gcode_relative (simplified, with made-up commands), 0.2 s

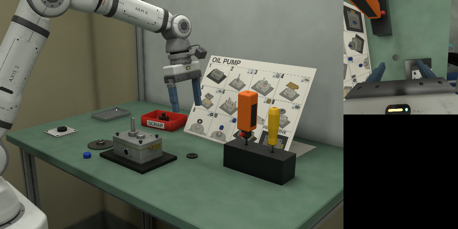R 609 -124 175, 1 -19 -98, -100 -8 0, 86. Camera -182 -963 491, 63 72 -29, 75 -66 -2

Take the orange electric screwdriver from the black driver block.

G91 G1 X27.3 Y-32.9 Z17.5 A-2.7 B-0.4 C0.1 S82.3
